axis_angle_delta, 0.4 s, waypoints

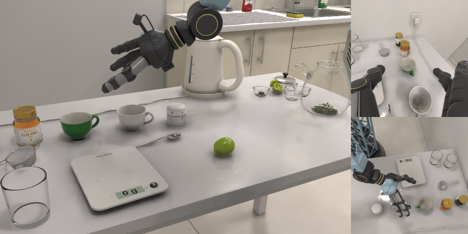R 212 774 938, -29 80 -52, 92 38 7, 126, tips 0 -76 177, 30 120 161, 0 73 179, -30 121 160. Camera -569 316 1202, 86 31 -40, 34 -94 1

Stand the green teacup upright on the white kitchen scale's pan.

position: -3.1 8.6 -8.3; rotation: -0.99 0.17 0.03 8.3; gripper: 12.9; thumb: 0.0 -0.1 0.0; index: 0.0 0.4 -0.4; middle: 0.0 0.2 0.0; ring: 0.0 0.3 -0.3
